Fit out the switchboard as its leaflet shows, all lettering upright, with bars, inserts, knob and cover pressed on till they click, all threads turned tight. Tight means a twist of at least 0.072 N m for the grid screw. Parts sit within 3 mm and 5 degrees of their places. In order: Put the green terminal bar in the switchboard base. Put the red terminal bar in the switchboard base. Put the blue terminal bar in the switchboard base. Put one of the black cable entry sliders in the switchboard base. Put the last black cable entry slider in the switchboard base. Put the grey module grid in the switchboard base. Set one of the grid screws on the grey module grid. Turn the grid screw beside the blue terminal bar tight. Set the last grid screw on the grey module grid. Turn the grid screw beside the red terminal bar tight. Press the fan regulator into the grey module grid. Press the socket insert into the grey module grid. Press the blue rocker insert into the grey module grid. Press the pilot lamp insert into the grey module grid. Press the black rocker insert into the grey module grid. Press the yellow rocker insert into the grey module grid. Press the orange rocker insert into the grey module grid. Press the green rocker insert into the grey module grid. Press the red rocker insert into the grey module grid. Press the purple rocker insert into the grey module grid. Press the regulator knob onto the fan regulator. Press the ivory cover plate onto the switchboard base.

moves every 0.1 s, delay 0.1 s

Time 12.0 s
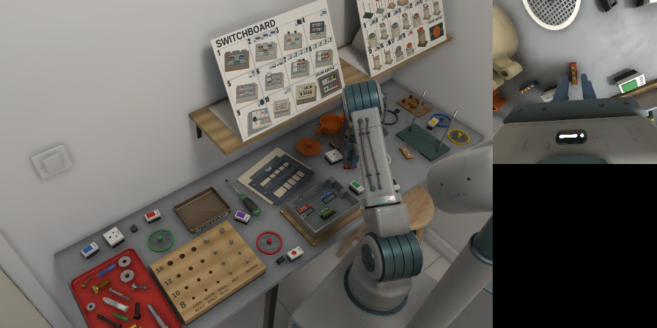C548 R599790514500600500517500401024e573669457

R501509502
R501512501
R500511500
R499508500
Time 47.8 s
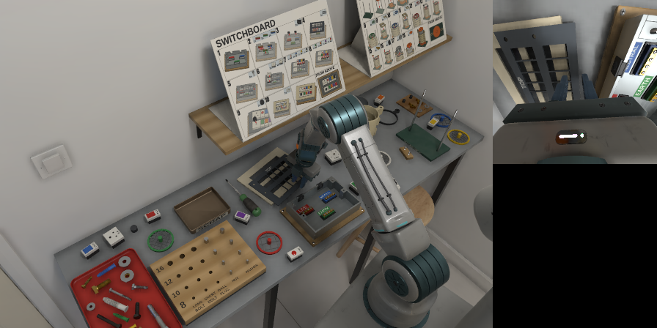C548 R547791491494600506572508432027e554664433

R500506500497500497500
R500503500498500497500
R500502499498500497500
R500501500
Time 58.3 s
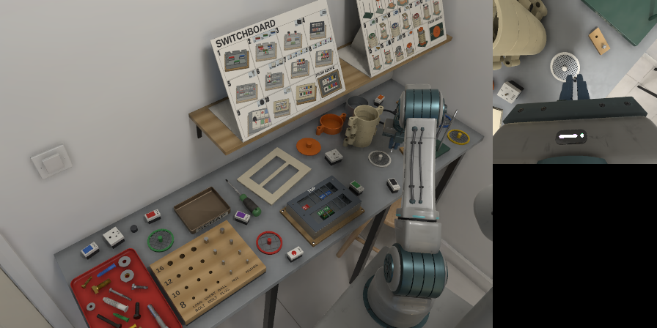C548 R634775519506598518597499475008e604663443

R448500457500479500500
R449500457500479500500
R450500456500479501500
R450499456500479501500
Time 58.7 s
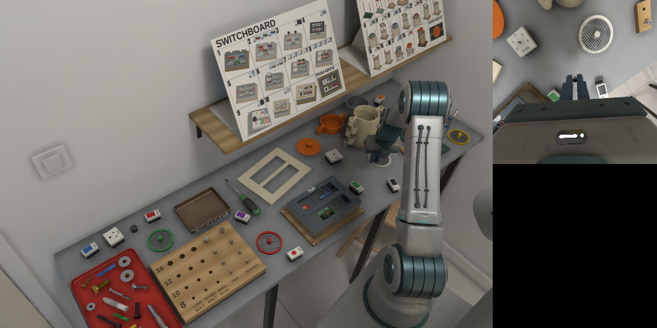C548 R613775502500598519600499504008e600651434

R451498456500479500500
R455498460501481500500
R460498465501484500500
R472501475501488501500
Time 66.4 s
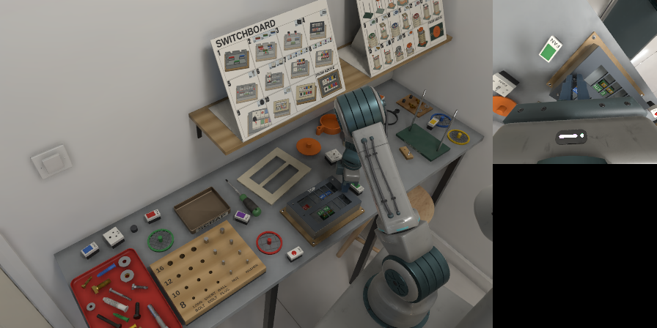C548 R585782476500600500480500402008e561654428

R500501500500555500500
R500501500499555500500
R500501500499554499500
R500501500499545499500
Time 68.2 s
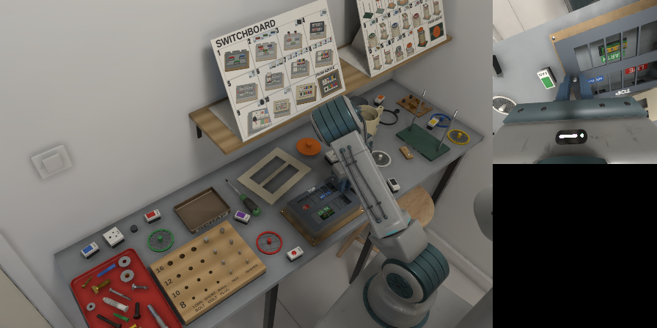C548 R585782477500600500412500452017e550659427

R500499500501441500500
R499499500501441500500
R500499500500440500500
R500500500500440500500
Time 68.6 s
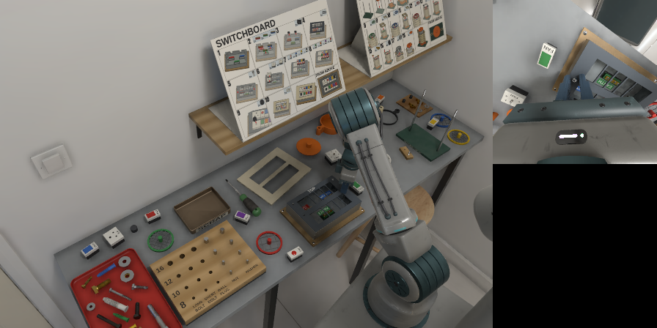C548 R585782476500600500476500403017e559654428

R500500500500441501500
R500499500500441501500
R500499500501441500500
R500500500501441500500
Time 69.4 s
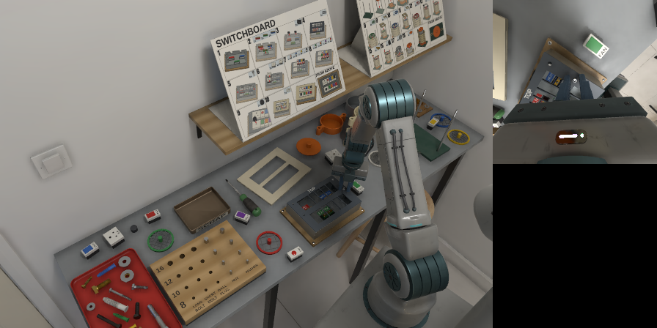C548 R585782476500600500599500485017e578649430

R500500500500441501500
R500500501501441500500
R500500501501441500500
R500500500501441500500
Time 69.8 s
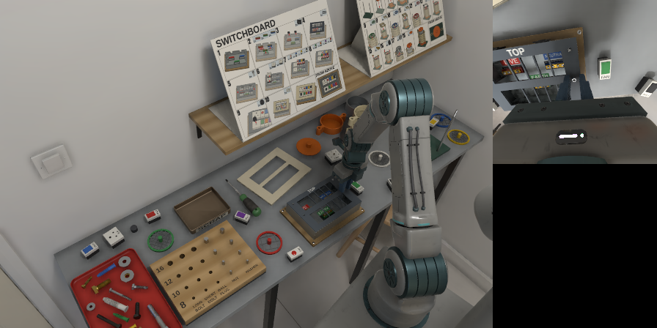C548 R585782477500600500578500563017e587648431

R501500500500441500500
R500500500500441500500
R499500500501441500500
R500500499501441500500
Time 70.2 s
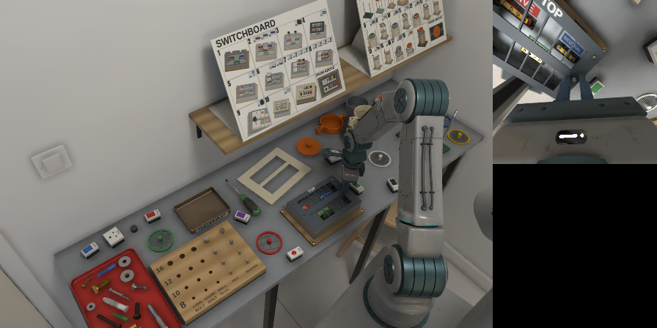C548 R585782477500600500506500600017e596648431

R500499499500441500500
R501499500500441500500
R500500501501441500500
R500500500501441500500
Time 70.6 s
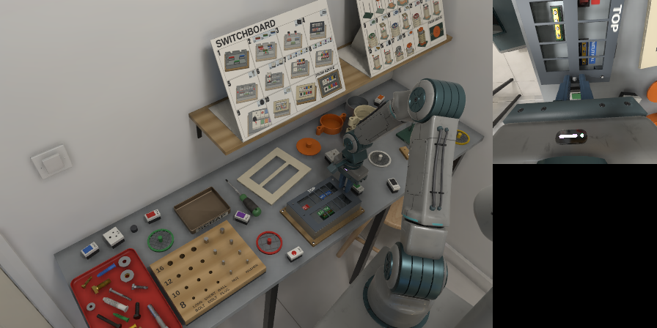C548 R585782476500600500431500572017e605650432

R500500500500441500500
R501500500500441500500
R501500500500443500500
R500500500500452500500
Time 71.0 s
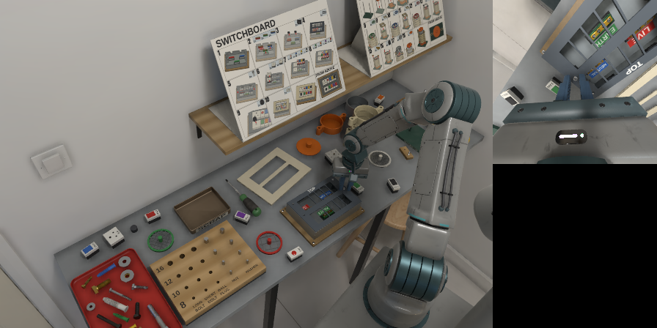C548 R585782476500600500400500498017e614653433

R499500500500467501483
R499500500500492501500
R502500500500516500500
R501500500500538500500
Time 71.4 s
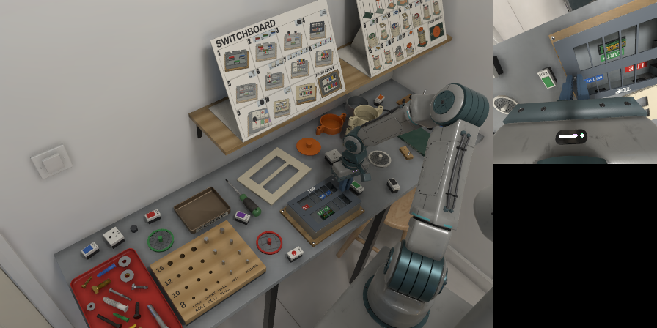C548 R585782476499600500406499465008e620655433

R501500500500551500500
R501500500499557500500
R501500500499558500500
R500500500499557499500
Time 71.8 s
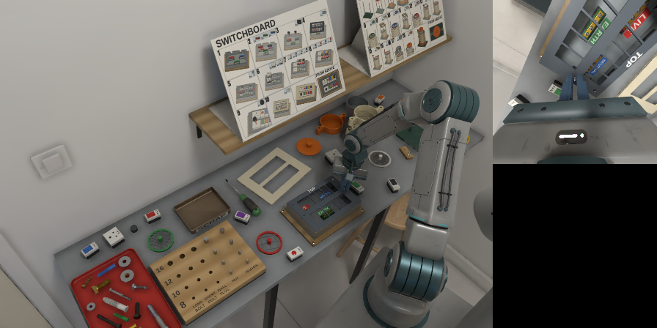C548 R585782476499600500405499533008e613652432

R500500500499557499500
R500500500499557499500
R500500500500557500500
R500500500500556500500
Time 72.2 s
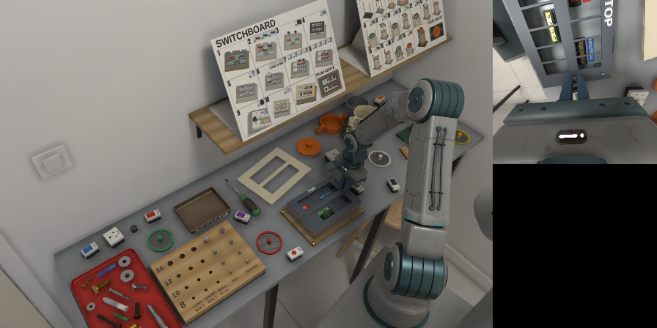C548 R585782476500600499458500591008e604649432

R500500500499556500500
R500500501499557500500
R500500501499557500500
R500501501500557499500
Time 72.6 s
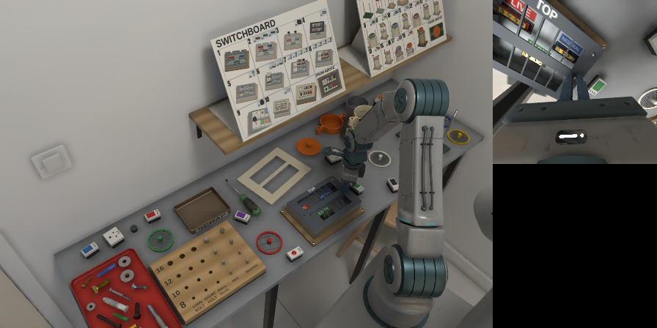C548 R585782476499600499535501594008e596648431

R500501501500556499500
R500501501500556500500
R500501501500557500500
R500501501499557500500
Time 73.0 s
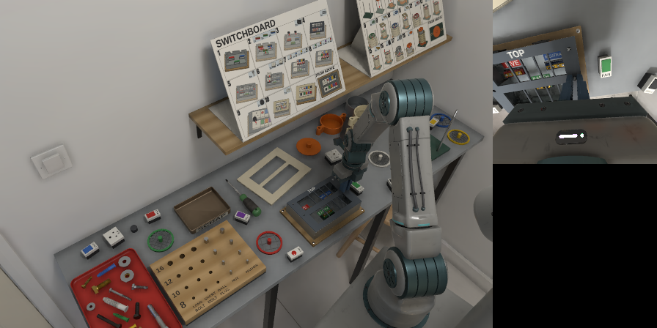C548 R585782476500600500591501541008e587648430

R500501501499557500500
R500501501500557500500
R500501501500557499500
R501501501500556499500
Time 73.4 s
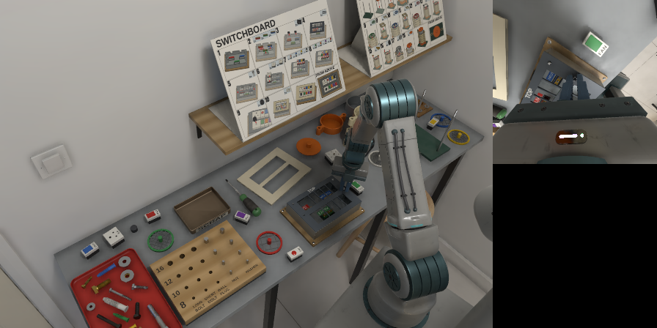C548 R585781476499600500593500463008e579648430

R501501501500556500500
R501501501500557500500
R501501501499557500500
R501501501499557499500
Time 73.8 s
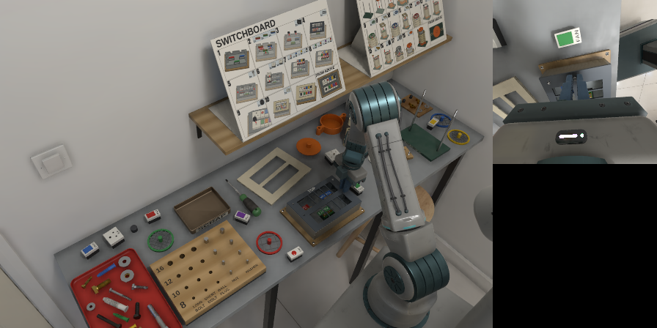C548 R585781476499600500539500408008e570650429

R501501500499557499500
R501502500500557499500
R501502500500556499500
R501502500499556499500
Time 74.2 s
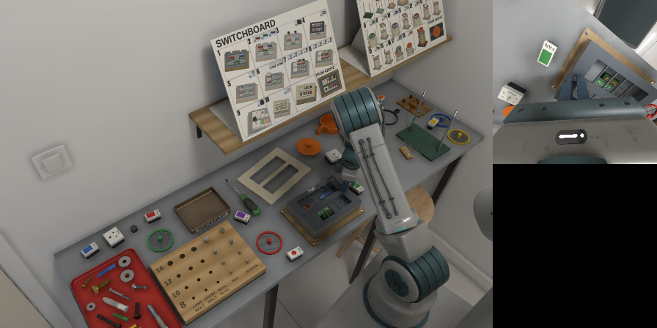C548 R585781476499600500461500408008e560653428

R501502499499555500500
R501502499499546500500e479513498
R501502499499534500500
R501502499499518499500
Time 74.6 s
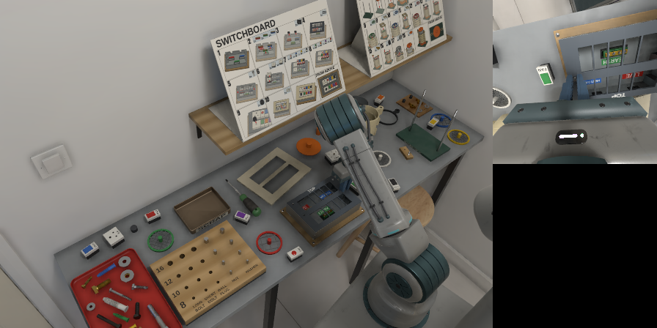C548 R585781477499600500411499454008e552658427

R501502499500507499500
hold
hold
R501502499499488500510
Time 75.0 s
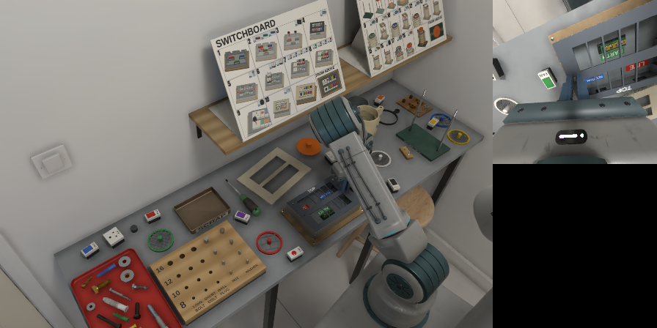C548 R585781477500600500406500465008e549659426

R501502499499475500509
R501501499500460500500
R500500499501450500500
R500499500501444500500
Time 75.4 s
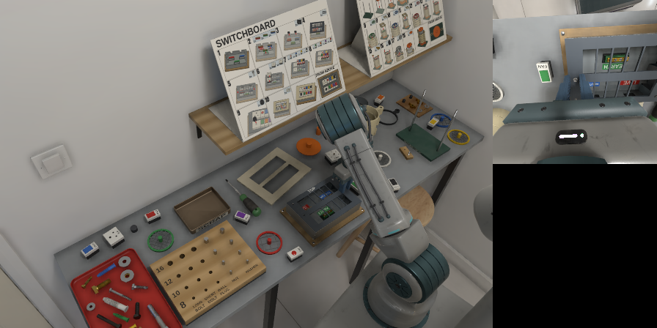C548 R585782476500600500427500431017e553658427

R500499500500443500500
R500500500500443500500
R500500500500443500500
R500500500500443501500
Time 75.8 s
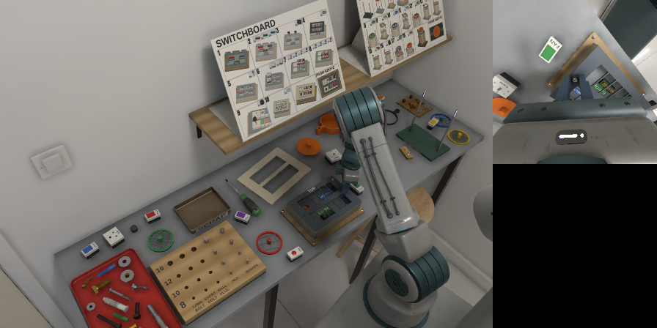C548 R585782476500600500498500400017e561653428

R500499500500443501500
R500499500501443500500
R500499500501443500500
R500500500500443500500
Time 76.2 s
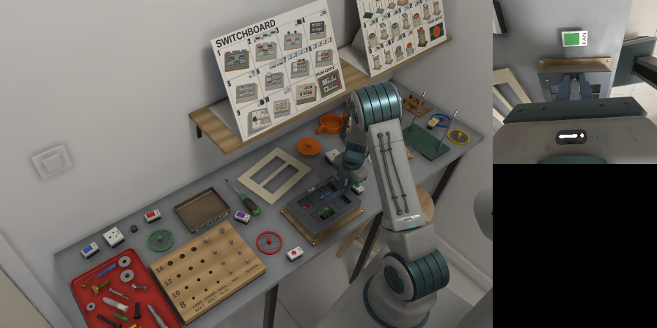C548 R585782476500600500570500429017e571650429

R500500500500444500500
R500500500500444500500
R500499500501444500500
R500500500500443501500
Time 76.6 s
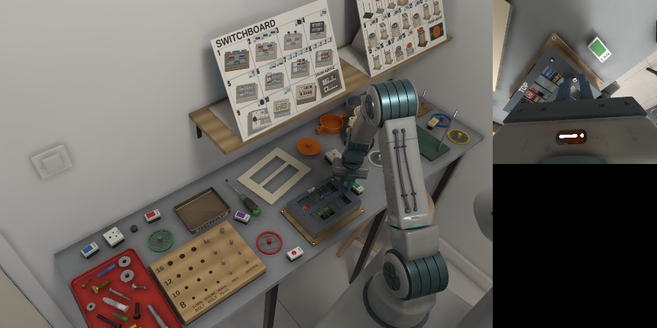C548 R585782476500600500600500500017e579648430

R500500500500443500500
R500500500500443500500
R500500500501444500500
R500500500501444501500
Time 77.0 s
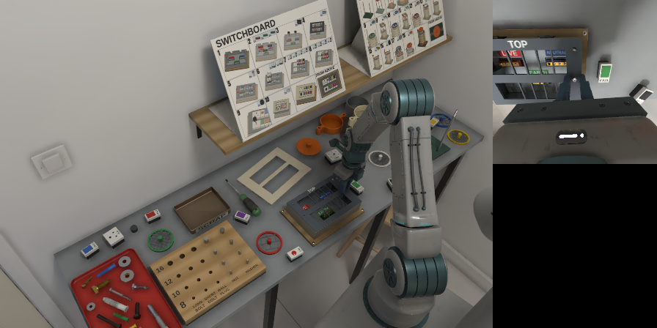C548 R585782476500600499570500572017e588648431

R500500500500443500500
R500499500500443500500
R500500500501444500500
R501500500501444500500
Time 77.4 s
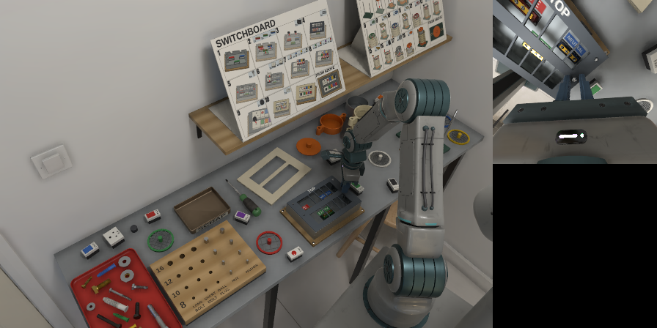C548 R585782477500600500498500600017e596648431

R500500500500443500500
R500499500500443500500
R500500500501444500500
R501500499501444500500
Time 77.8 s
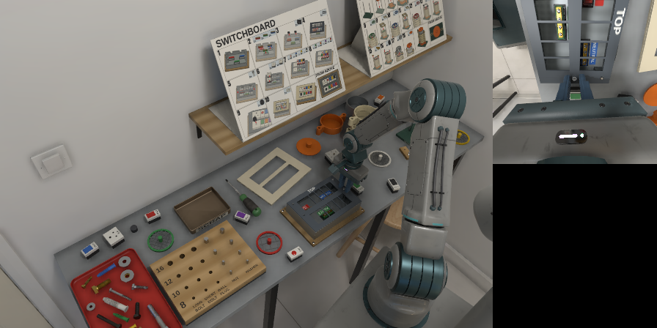C548 R585782476500600500427500568017e605650432

R500500500500443500500
R500499501500443500500
R500500501500445501500
R500500500500455501500
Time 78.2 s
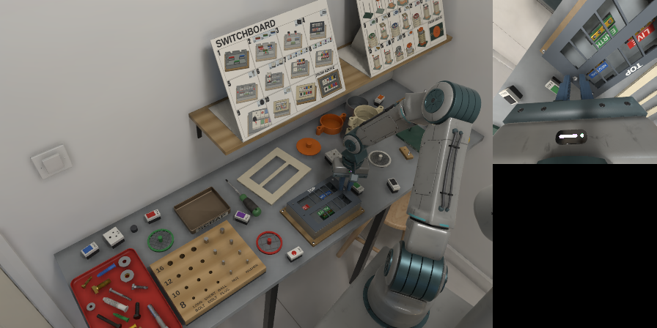C548 R585782476500600500400500496017e614653433

R501500500500468500483
R500500500501492500500
R501500500500516500500
R501500500500538500500
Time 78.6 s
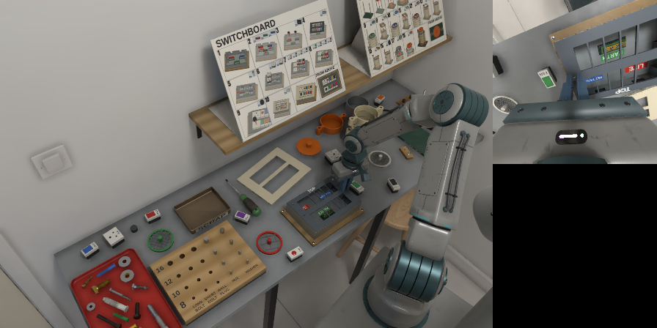C548 R585782476500600500407500464007e620655433

R501500500499551500500
R501500500499557500500
R501500500499558500500
R501500500500558499500
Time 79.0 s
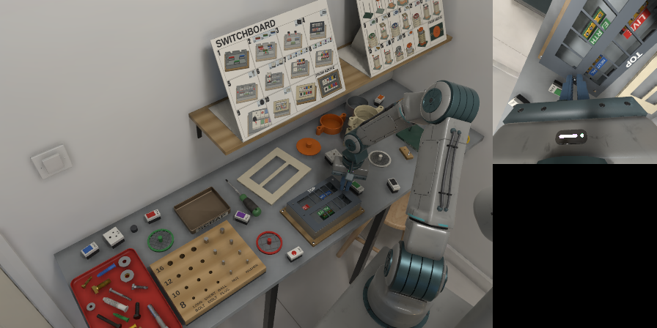C548 R585782476499600499405499532007e613652432

R500501500499557499500
R500501500499557499500
R500501500499557500500
R500501500500557500500
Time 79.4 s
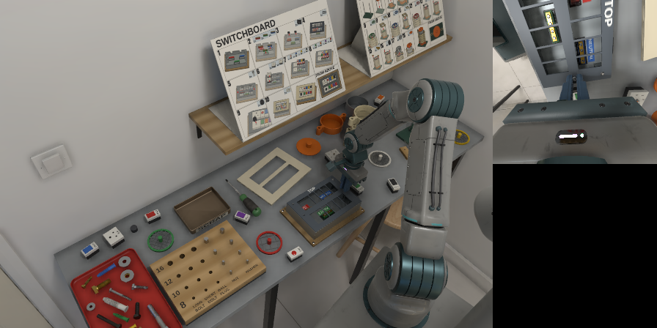C548 R585782476500600499458500591007e604649432

R500501500500556500500
R500501500499556499500
R500501501499557499500
R499501501499557500500
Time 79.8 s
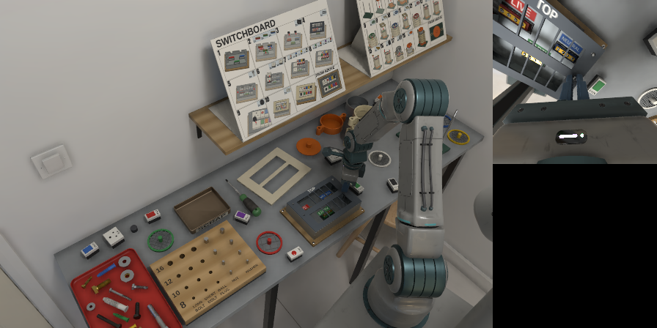C548 R585781476500600500535501594007e595648431

R499501501500557500500
R500501501500556500500
R500501501500556500500
R500501502500557500500
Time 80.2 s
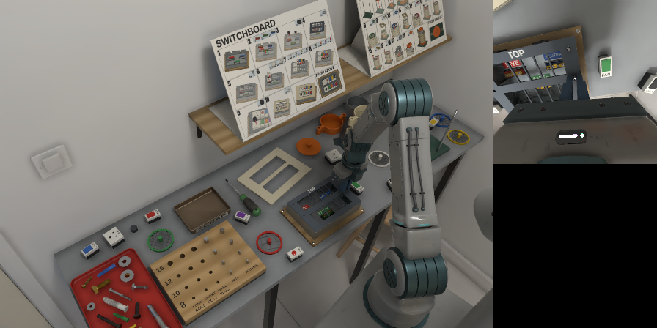C548 R585781476500600500591500541007e587648430

R500501502500557500500
R500501502499557500500
R500501501500557500500
R501501501500557499500
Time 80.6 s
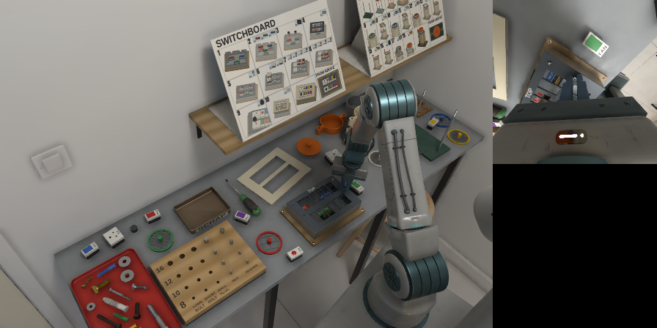C548 R585781476499600499593500463007e578648429

R501501501500557499500
R501502501499557500500
R501502501499556500500
R501502501500556499500
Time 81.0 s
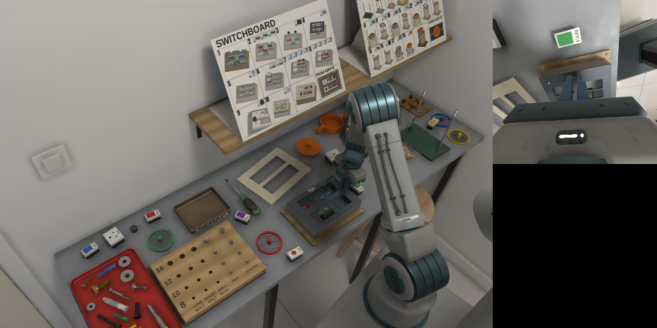C548 R585781476499600499539500408007e570650429

R501502500500557499500
R501502500499557499500
R501502500499557500500
R501502500499557499500
